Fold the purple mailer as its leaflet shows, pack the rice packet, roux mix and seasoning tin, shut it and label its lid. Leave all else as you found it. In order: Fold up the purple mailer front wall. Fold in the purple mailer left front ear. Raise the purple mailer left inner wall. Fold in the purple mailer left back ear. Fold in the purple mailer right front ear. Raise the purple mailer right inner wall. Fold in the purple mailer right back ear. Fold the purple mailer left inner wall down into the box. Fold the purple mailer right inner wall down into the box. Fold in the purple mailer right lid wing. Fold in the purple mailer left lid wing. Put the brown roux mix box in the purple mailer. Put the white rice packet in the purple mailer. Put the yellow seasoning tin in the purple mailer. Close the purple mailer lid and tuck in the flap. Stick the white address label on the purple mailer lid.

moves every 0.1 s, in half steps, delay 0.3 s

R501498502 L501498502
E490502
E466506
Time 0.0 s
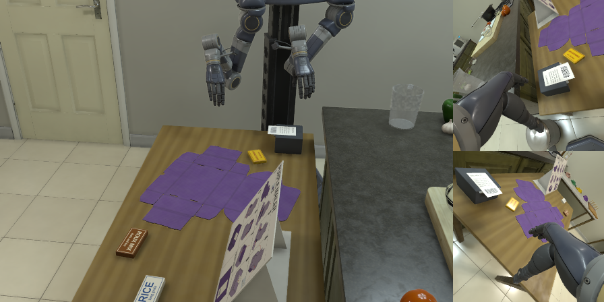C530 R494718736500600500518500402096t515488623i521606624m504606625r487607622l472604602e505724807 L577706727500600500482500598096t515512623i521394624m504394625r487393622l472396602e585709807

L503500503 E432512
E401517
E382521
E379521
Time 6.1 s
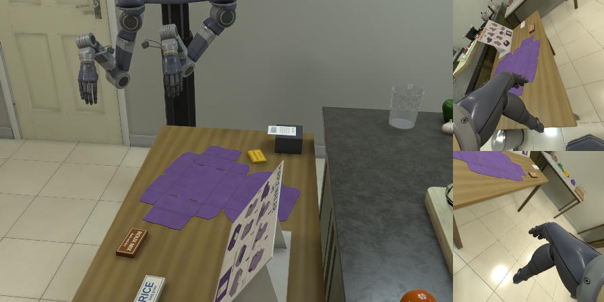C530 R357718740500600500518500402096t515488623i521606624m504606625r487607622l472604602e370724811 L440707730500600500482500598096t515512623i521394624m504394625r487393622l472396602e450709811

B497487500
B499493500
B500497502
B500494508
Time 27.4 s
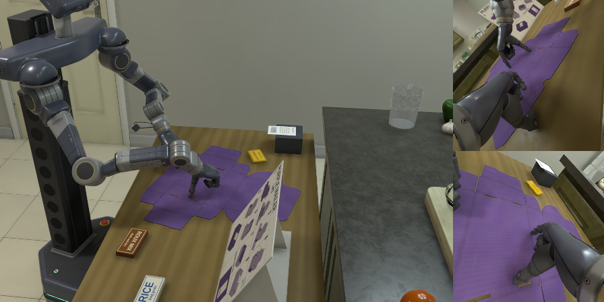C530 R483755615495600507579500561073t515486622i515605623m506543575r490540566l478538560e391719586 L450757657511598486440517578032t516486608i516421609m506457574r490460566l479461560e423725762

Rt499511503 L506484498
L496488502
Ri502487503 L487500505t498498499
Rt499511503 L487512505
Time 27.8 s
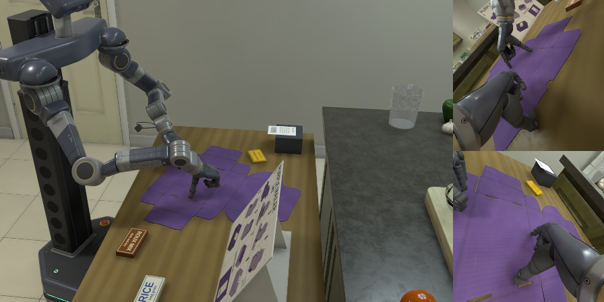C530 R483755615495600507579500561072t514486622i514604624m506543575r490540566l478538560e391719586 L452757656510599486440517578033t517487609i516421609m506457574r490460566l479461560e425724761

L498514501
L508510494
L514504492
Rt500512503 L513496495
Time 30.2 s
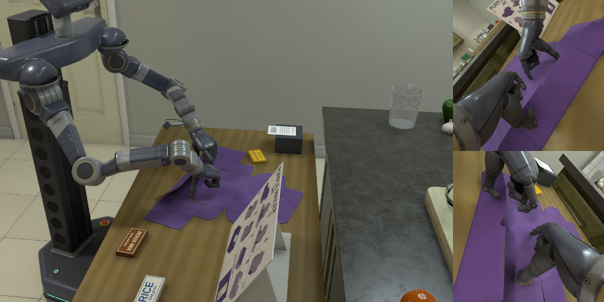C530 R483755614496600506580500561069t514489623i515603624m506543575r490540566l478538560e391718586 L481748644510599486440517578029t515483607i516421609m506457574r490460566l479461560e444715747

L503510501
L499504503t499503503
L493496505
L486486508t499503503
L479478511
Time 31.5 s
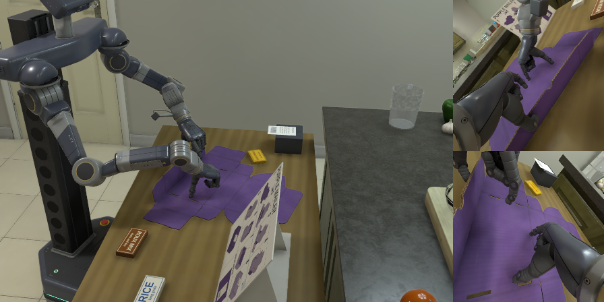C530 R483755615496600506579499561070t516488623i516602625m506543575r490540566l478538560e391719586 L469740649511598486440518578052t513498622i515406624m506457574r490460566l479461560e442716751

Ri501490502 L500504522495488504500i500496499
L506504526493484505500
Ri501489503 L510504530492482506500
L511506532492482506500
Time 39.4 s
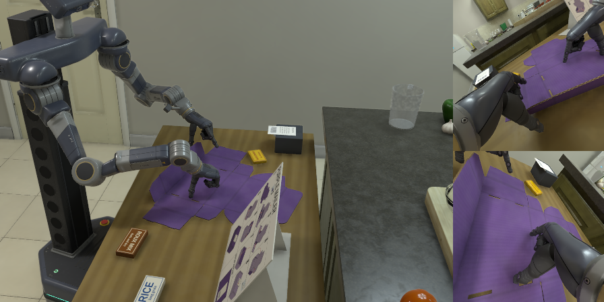C530 R483755615496600506579500561070t515488622i516603625m506543575r490540566l478538560e391719586 L480744676513594469411525537071t515512623i515394624m506457574r490460566l479461560e411728766

L558500452505500502500e578476464
Ri501489503 L541496442503498503500
L520494433503498503500
L497494430506500504500
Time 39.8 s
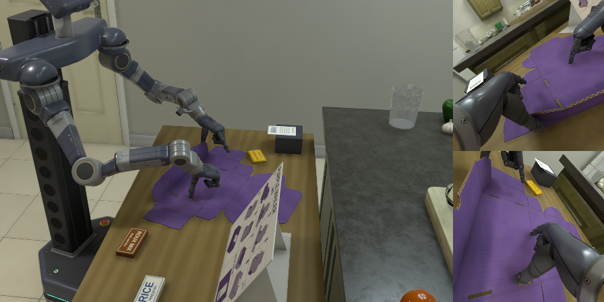C530 R483755615496600506579500561070t515488622i515603624m506543575r490540566l478538560e391719586 L492747671509595471412522542072t515512623i515394624m506457574r490460566l479461560e425723762

L475496433508500503500t501499500
L458500444505498502500t502499500e524498458
L451506460503498503500
L451510475503498503500t503500500
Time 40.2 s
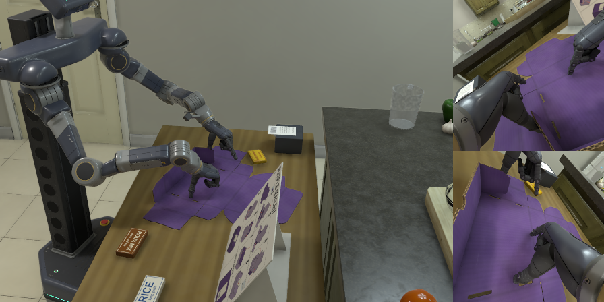C530 R483755615496600506579500561070t515488622i515602625m506543575r490540566l478538560e391719586 L497746657507596474411517542072t514513623i515394624m506457574r490460566l479461560e438720751

L452514483503500503500
L463512489503500503500
L483506496
L504500498t502501499
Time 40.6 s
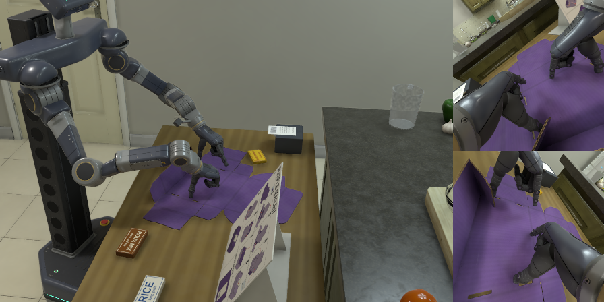C530 R483755615496600506579500561070t515488622i515602625m506543575r490540566l478538560e391719586 L487747648505597478410514542071t514511623i515394624m506457574r490460566l479461560e441721744

L528494499t501500499
L549492497t499486503i500507502
L565494491t499483500i500512502e530470488
L569500489500502500500t499483494e531468487
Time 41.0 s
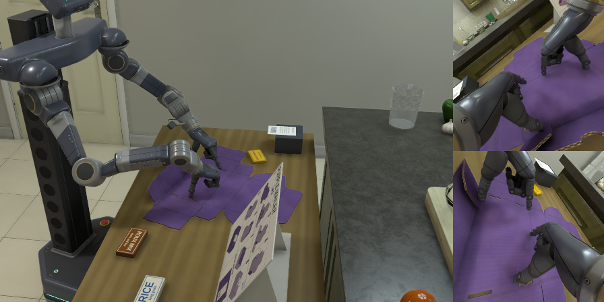C530 R483755615496600506579500561070t515488622i515603625m506543575r490540566l478538560e391719586 L483748646504598479410512542071t516511623i515394624m506457574r490460566l479461560e440722743

Rt501504500 L562504494501508497500t500489490i500512495
L549506504501516497500t500491486i500511491
L537506517503524497500t500495491i501513484
L529506529503528497500t500496497i500505498
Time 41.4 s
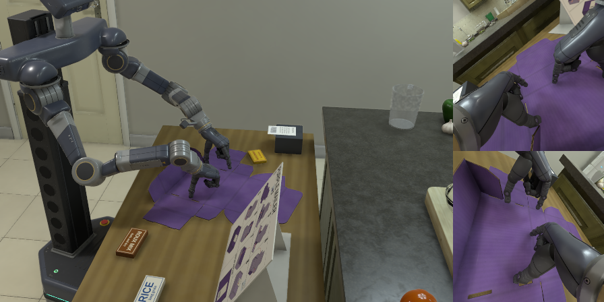C530 R483755615496600506579500561070t515488622i515602625m506543575r490540566l478538560e391719586 L496747645503598479410512543049t516495623i515405626m506457574r490460566l479461560e446716740

L521506537502532495500t499499497i500501496
L517504541502532495500t499499498i500501496
Ri500489502 L511504543502532495500t500500498
Rt501504501 L506504545504532494500i500501496e495484535
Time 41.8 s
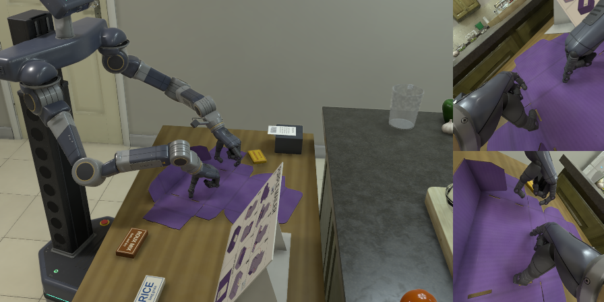C530 R483755615496600506579500561070t515488621i516603625m506543575r490540566l478538560e391719586 L504748648502598481419513557033t515486610i516420613m506457574r490460566l479461560e448712743

L505500548504534494500
L504498552502534495500
L500500554500532496500
L500500554500532496500
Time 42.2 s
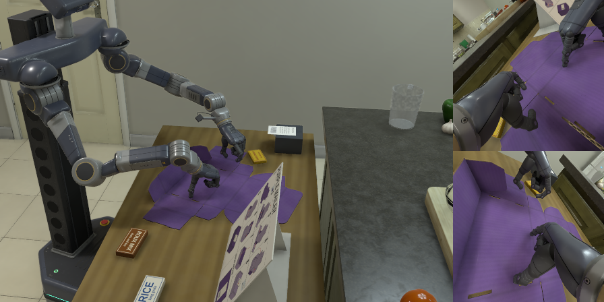C530 R483755615496600506579500561070t515488621i515603624m506543575r490540566l478538560e391719586 L507749657502598483436514575032t515485608i516421610m506457574r490460566l479461560e447709751

L500500554502534495500
L501500556501534493500
L502500558500532494500e495494515
L503502555500532496500
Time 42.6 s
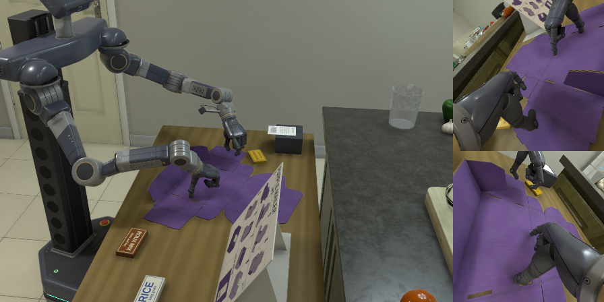C530 R483755615496600506579500561070t515488622i515603624m506543575r490540566l478538560e391719586 L508749669501599483457516589032t515485609i516421609m506457574r490460566l479461560e444709757

L503508550500530496500
L503516538500522496500
L502526521501512497500
L501526508
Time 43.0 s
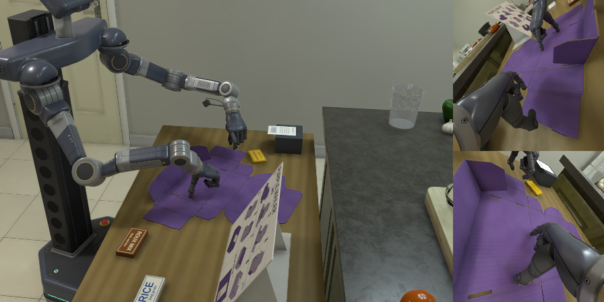C530 R483755615496600506579500561070t515488622i515603624m506543575r490540566l478538560e391719586 L508749682502598483481517597032t515485609i516421609m506457574r490460566l479461560e443708760

Rt502504501i501489503 L500516500
hold
hold
hold
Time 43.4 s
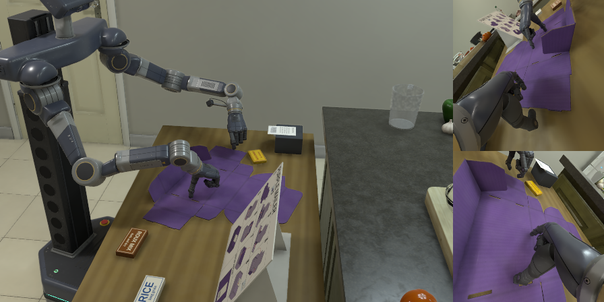C530 R483755615496600506579500561070t515488622i515603624m506543575r490540566l478538560e391719586 L508754688502598482492518598032t515485609i516421609m506457574r490460566l479461560e442709760

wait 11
Rt502504501
hold
hold
hold
L500502500
L499512498
L498522494
L494516492
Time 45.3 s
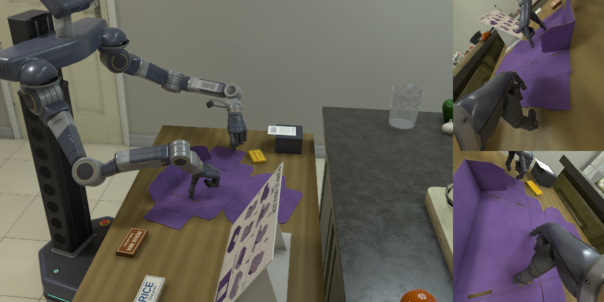C530 R483755615496600506579500561070t515488622i515602625m506543575r490540566l478538560e391719586 L509754687502598483492517598032t515485609i516421609m506457574r490460566l479461560e442710759

Ri501489502 L493504488
L492500486
L494498485
L496490491
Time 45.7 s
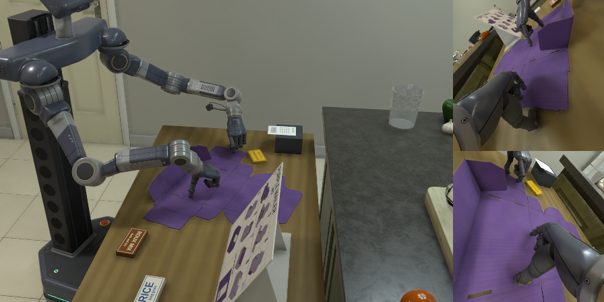C530 R483755615496600506579500561070t515488622i515602625m506543575r490540566l478538560e391719586 L508757686502598483492517598032t515486608i516421609m506457574r490460566l479461560e442711758

L498484494e506488504
Rt502504501 L502492504t502498499
Rt503504501 L505506511
L503514507
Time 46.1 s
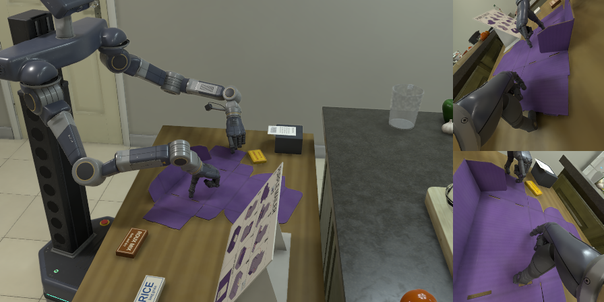C530 R483755615496600506579499561070t515488622i515602624m506543575r490540566l478538560e391719586 L507756685502599483492517598033t514487609i516421609m506457574r490460566l479461560e442711758

L498514496
Ri501489503 L495508487
L493500483
L494490485
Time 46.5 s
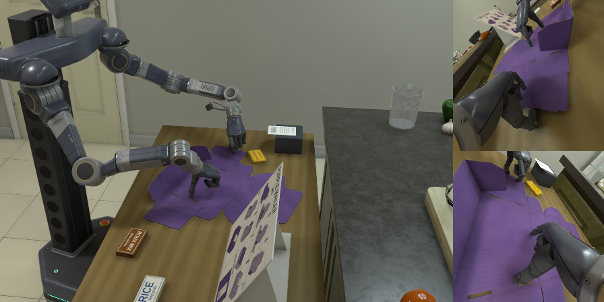C530 R483755615496600506579500561070t516488622i515602624m506543575r490540566l478538560e391719586 L508757686502598483492517598032t516485608i516421609m506457574r490460566l479461560e442711759

L493478488
L494466490
L495460487
L493452483e511480506
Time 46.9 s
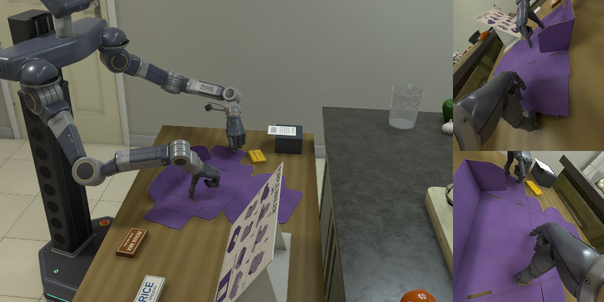C530 R483755615496600506579499561069t516488622i515602625m506543575r490540566l478538560e391719586 L507756685502599483492517598033t515487609i516421609m506457574r490460566l479461560e442711758

L489446479e514476507
L488442475t502498499e515476505
L485442469t502498499e515476500
L483444464
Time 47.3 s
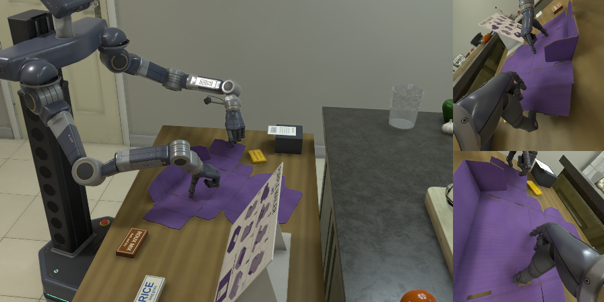C530 R483755615496600506579499561069t516488622i515601625m506543575r490540566l478538560e391719586 L506747683502599483492517598033t515487609i516421609m506457574r490460566l479461560e443708760

L481448460t501498499
L478454457
L478460457
L481466458
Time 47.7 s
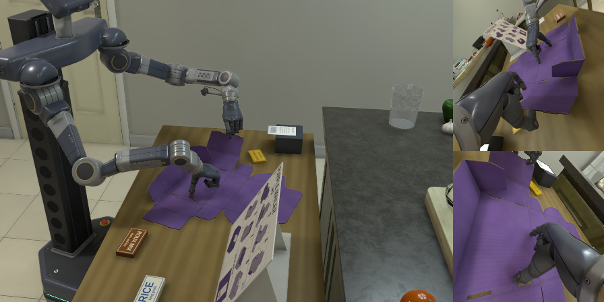C530 R483755615496600506579499561069t516488622i516602625m506543575r490540566l478538560e391719586 L503735677502599483492517598032t516486608i516421609m506457574r490460566l479461560e446703761

L484474466
L498500494e503494501
L513530527
L526556554t501500501
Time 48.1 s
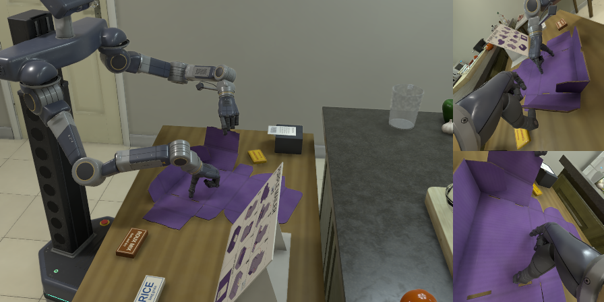C530 R483755615496600506579500561069t516488622i516602625m506543575r490540566l478538560e391719586 L499726668502599483492517598031t516485608i516421609m506457574r490460566l479461560e449699758

L530566563t500501501
L525558557
L522542543
L522518528
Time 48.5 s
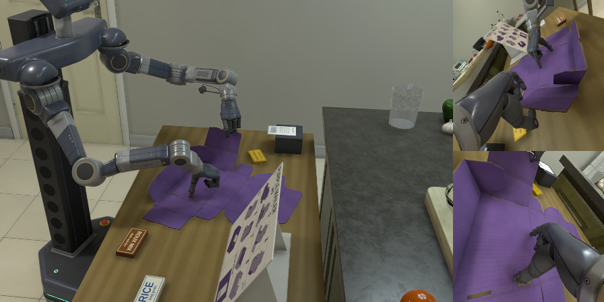C530 R483755615496600506579500561069t516488622i516602625m506543575r490540566l478538560e391719586 L503734675502598483492517598031t516485608i516421609m506457574r490460566l479461560e447701760

L524496512e515482494
L534482488
L546478466
L553490439
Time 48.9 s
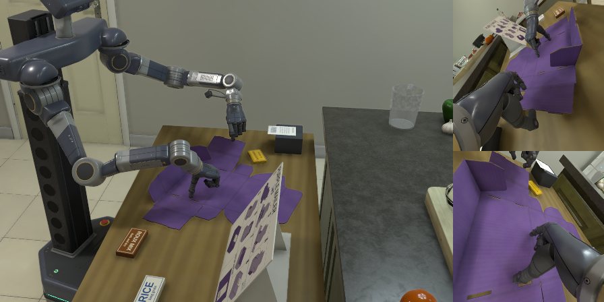C530 R483755615496600506579500561069t516488622i516602625m506543575r490540566l478538560e391719586 L508741684502598482492518598032t516485608i516421609m506457574r490460566l479461560e444705760

Ri500490502 L554504422
L548516417
L540524423
L521538435
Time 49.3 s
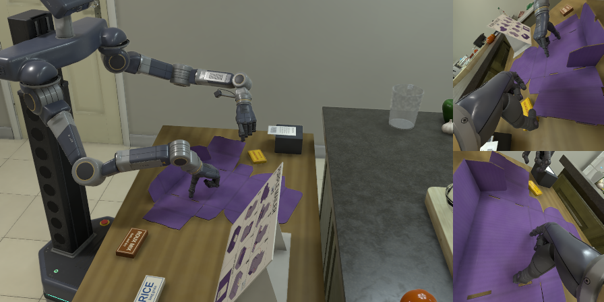C530 R483755615496600506579500561069t516488622i516602625m506543575r490540566l478538560e391719586 L518738675501598483492517598032t516485608i516421609m506457574r490460566l479461560e453699752

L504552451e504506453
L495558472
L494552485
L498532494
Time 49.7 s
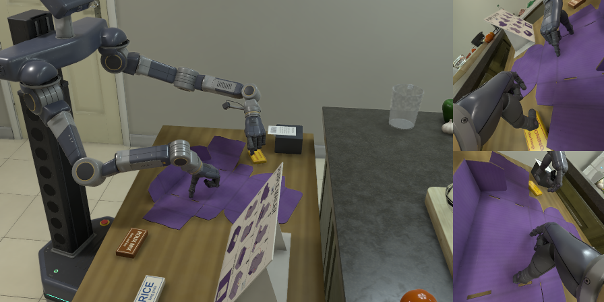C530 R483755615496600506579500561069t516488622i515602625m506543575r490540566l478538560e391719586 L525745659501598483492517598032t516485608i516421609m506457574r490460566l479461560e459697733

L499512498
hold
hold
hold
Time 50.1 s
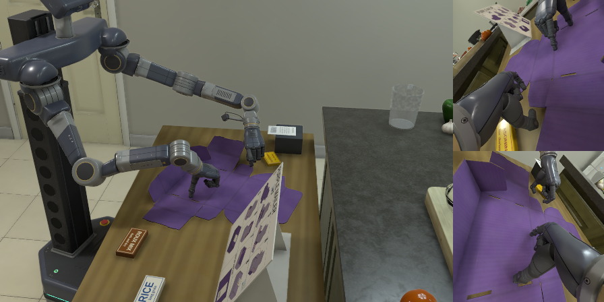C530 R483755615496600506579500561069t516488622i515602625m506543575r490540566l478538560e391719586 L525754656502598483492517598032t516485608i516421609m506457574r490460566l479461560e459700728

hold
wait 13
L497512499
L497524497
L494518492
